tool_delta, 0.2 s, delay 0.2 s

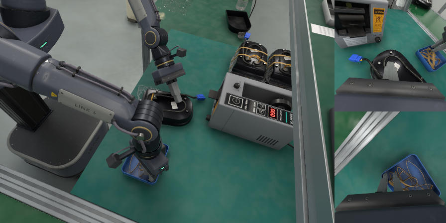R -8 565 165, 5 98 -21, -62 20 76, 14. L 80 542 427, 40 64 -66, -75 -19 -63, 0. Camera 599, 6 82 56, 100 -7 0

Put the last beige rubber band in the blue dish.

R502498474498502490508 L496499502500499500501
